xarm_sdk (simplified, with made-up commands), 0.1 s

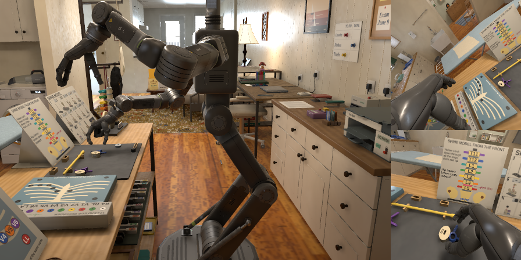R 504 -65 835, 7 46 -88, 99 -16 0, 53, tips 15 13 125, 24 81 125, 6 81 125, -10 40 66, -21 39 59. L 418 348 1170, -1 4 -100, -100 0 1, 96, tips 15 12 123, 21 -106 124, 4 -106 125, -13 -107 122, -28 -104 102. Base. Camera 89 1409 1297, -3 -96 -27, -100 4 -2
right.set_servo_cartesian([504.3, -65.3, 835.0, -179.9, -28.0, 80.9])
right.set_gripper_position(468)
right.move_thumb(15.0, 12.9, 124.6)
right.move_index(23.7, 80.6, 125.4)
right.move_middle(6.3, 81.0, 125.2)
right.move_ring(-10.2, 40.1, 65.9)
right.move_little(-20.8, 39.3, 59.4)
left.set_servo_cartesian([418.1, 348.1, 1169.8, 179.3, 2.1, -89.9])
left.set_gripper_position(850)
left.move_thumb(15.1, 12.0, 123.1)
left.move_index(21.1, -105.7, 124.2)
left.move_middle(4.0, -106.2, 125.3)
left.move_ring(-12.5, -106.9, 121.6)
left.move_little(-28.1, -104.4, 102.2)
base.move(0.0, 0.0, 0.0)

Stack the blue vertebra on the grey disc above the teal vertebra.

right.set_servo_cartesian([506.7, -53.4, 821.0, -180.0, -28.0, 80.9])
right.move_thumb(15.0, 13.5, 124.6)
right.move_index(23.7, 80.3, 125.6)
right.move_middle(6.3, 81.1, 125.2)
right.move_ring(-9.5, 40.2, 66.1)
right.move_little(-21.2, 39.7, 59.5)
left.set_servo_cartesian([418.1, 348.3, 1169.8, 179.2, 2.2, -89.9])
base.move(0.0, -0.2, 0.0)
